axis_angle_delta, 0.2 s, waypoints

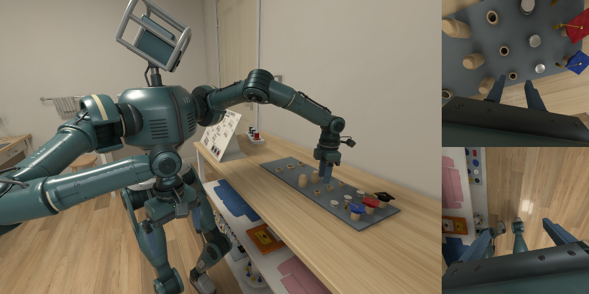R 379 -173 108, 0 0 -100, 0 -100 0, 110. L 507 399 92, 0 0 -100, 65 -76 0, 41. Base. Camera 750 -343 484, -70 62 -34, 68 74 -5

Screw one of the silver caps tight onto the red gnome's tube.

right position: 0.0 0.0 0.0
left position: 5.7 -3.4 -3.6; rotation: -0.32 0.07 0.94 0.8
base: 0.0 0.0 0.0
